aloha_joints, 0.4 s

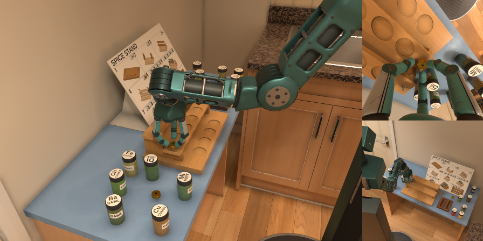R joints 5 23 75 -40 -98 -94, 501 -108 96, 0 0 -100, 12 99 0, 29, tips 0 -29 157, 17 10 155, -16 9 153. Torso joints 829. Base. Camera 446 626 680, 3 -82 -57, -100 -2 -3
[0.087, 0.406, 1.310, -0.705, -1.704, -1.638, 0.19, 0.000, -0.029, 0.157, 0.017, 0.010, 0.155, -0.016, 0.009, 0.153, 0.829, 0.000, 0.000, 0.000]

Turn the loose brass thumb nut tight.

[0.153, 0.235, 1.571, -0.417, -1.246, -2.491, 0.19, 0.000, -0.029, 0.156, 0.016, 0.010, 0.154, -0.015, 0.009, 0.153, 0.829, 0.000, 0.000, 0.000]
